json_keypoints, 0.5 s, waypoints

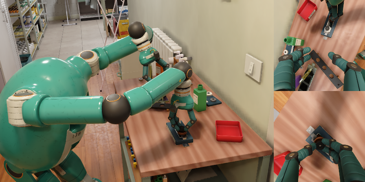R 568 48 57, 0 0 -100, -97 23 0, 12, tips 0 -15 145, 12 14 146, -12 14 146. L 442 201 185, 41 -4 -91, -65 -71 -26, 46, tips 0 32 145, 12 -31 147, -12 -31 147. Base. Camera 752 -947 688, -31 85 -42, 95 31 -6
{"right": {"points": [567.6, 48.2, 176.9, 583.7, 44.8, 57.0, 552.5, 52.1, 56.8], "thumb": [0.0, -15.2, 144.8], "index": [11.5, 14.0, 145.8], "middle": [-11.5, 13.7, 146.0]}, "left": {"points": [393.5, 205.3, 294.3, 420.9, 176.9, 176.2, 464.1, 224.1, 193.5], "thumb": [0.0, 32.3, 145.4], "index": [11.5, -31.0, 146.9], "middle": [-11.5, -31.0, 146.9]}, "base": [0.0, 0.0, 0.000]}

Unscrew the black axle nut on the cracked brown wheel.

{"right": {"points": [566.0, 49.4, 178.1, 574.3, 56.8, 58.2, 559.9, 42.9, 58.0], "thumb": [0.0, 14.5, 127.9], "index": [11.5, -7.8, 135.0], "middle": [-11.5, -9.2, 135.1]}, "left": {"points": [393.4, 205.4, 294.2, 420.7, 176.9, 176.1, 464.1, 224.4, 193.5], "thumb": [0.0, 33.1, 145.9], "index": [11.5, -31.4, 147.0], "middle": [-11.5, -31.4, 147.0]}, "base": [-0.2, 0.0, 0.000]}
